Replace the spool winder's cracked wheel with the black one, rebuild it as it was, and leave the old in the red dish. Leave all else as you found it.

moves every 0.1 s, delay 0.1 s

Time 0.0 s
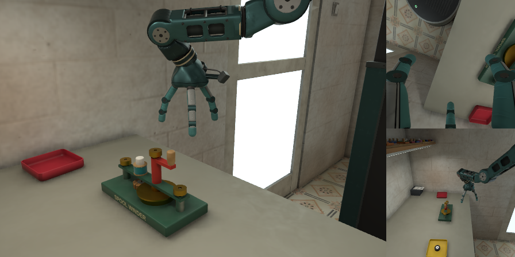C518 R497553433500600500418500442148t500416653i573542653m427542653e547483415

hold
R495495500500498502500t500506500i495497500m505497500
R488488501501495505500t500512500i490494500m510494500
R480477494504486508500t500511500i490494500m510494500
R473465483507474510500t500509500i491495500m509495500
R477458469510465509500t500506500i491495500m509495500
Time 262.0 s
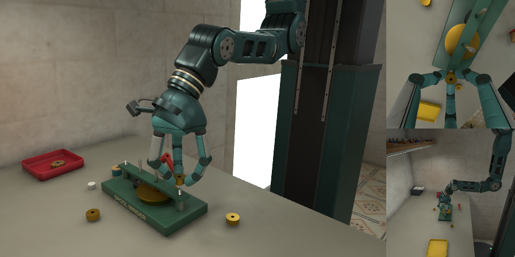C518 R494561369500600500579500562020t500482652i516509652m485509652e552499429

Rm511496495
Rm511496495
Rm511496495
R500502500m511496495
R500505500m511496495
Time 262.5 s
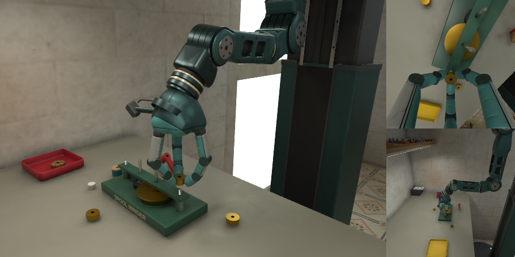C518 R494562369500600500579500562020t500482652i516509652m485509652e552499429

R500508500m511496495
R500508500m511496495
R499508500m511496495
R499507500m511496495
R500504500i487493494m512496495
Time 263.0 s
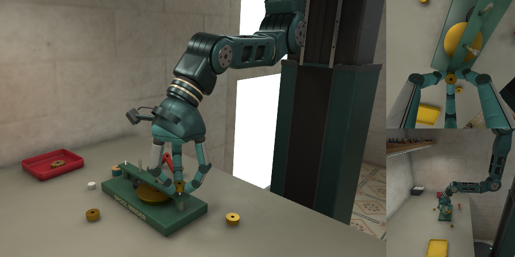C518 R494566369501600500579500562020t500482652i516509652m485509652e552499428

R500501500500500501500i487493494m512496495
Ri487493494m512496495
Ri488494494m512496495
Ri488494494m512496495
Rm512496494
R499500500500503500500m512496494
R500500500500517500500m512496494
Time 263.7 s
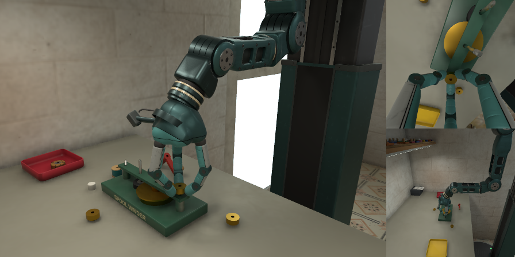C518 R494566369500600500579500562020t500482652i516509652m485509652e552499428

R500500500500534500500i488494494m512497495
R500500500500545500500i488494494m512497495
R500500500501554500500i488494494m512497495
R500500500501560500500i488494494m512497495
R500500500500563500500i487494494m512497495
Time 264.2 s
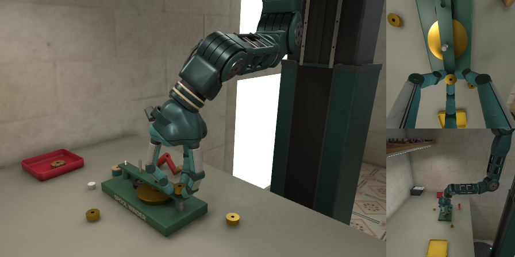C518 R494566369500600500599500485020t500481652i516509652m485509652e547499421

R500500500500564500500i488494494m512497495
R500500500500564500500i488494494m512497495
R500499500500556500500t500505498i492496496m508498497
R500499500501533500500t500501499i498499499m502499499
R500498500501505499500t500499500i501500500m499500500
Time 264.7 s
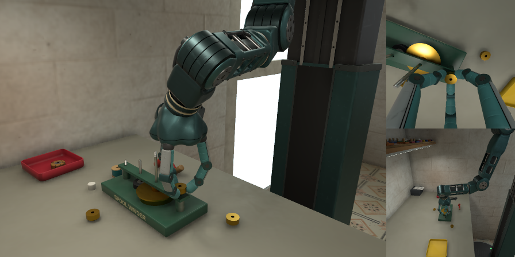C518 R493566369499600500547500412021t500481652i516509652m484509652e538496408

R500498500500473499500t500499500i501501500m499501500
R501499500499449500500t500498500i501501500m498501500
R501500501500438500500t500497500i502501500m498501500
R500500501500436500500t500496500i503501500m497502500
R500500501499436500500t500498500
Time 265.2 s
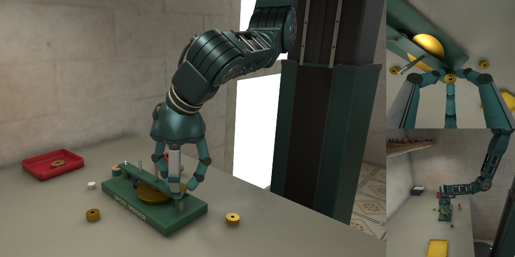C518 R494566369501600501595499470028t500477652i519511653m482511652e545498419

R500500500499439501500t500504500i496497500m504498500
R500500500499446501500m504498500
R500500500499451500500t500505500m504497500
R499500501499462500500t500501500i498499499m501499500
R499501500499479501500t500504498i495497497m505497498
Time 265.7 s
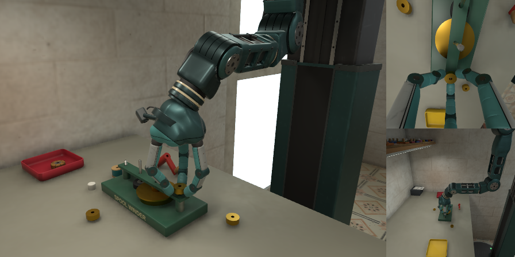C518 R494566369501600500582499557023t500480653i517510653m483510653e551499428

R500502501500501501500t500506497i490494495m509495495
R500502501500524500500
R500501500500539500500t500504498i492495496m508496496
R500501500501549500500
R500501500501557500500t500505498
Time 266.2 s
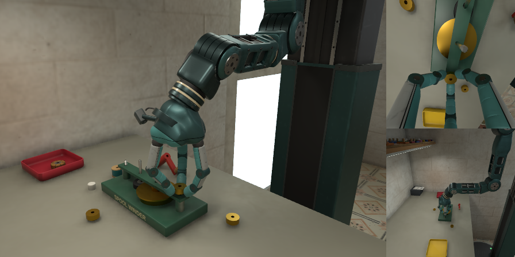C518 R494566369500600500596500529021t500481652i516509652m484509652e549499425

R500500500500562500500t500506498i491495496m509495496
R500500500500564500500t500507497i490494495m510494495
R500500500500564500500
R500500500500563500500
R500499500501548499500t500503499i495497498m505497498
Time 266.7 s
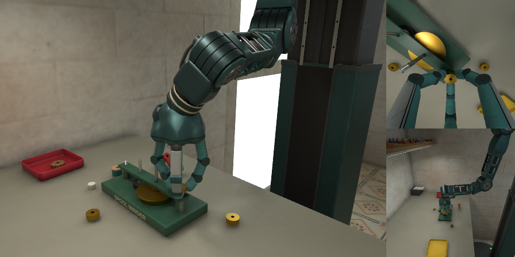C518 R493566369500600499570500428020t500482652i516509652m484509652e540497410

R500498500501524499500t500499500i500500501m499500500
R500499500500491500500i501500500
R500499500500461500500t500498500i501501500m498501500
R501499500500443500500t500498500i502501499m498501500
R501499501500437500500t500497500i502501499m497502500
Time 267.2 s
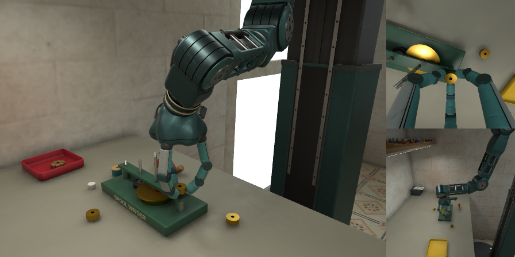C518 R493566369500600500571500430025t500479652i518511653m483510652e542497413

R500500501499436500500i502501499
R500500500499436500500t500499500i499500500m501500500
R499500500499441501500t500504500i496498500m504498500
R499500500499448501500
R500500501499455500500i496498500m504498500
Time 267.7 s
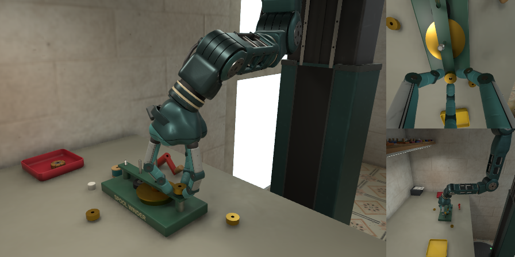C518 R494566369501600500592499538024t500480652i517510652m483510653e550499427

R500500500499469501500i501500500m501500500
R499501500500487501500t500502499i496498498m504497498
R499502500500511500500t500505498i491495496m508495496
R500502501500531500500i491495496
R500501500500544500500
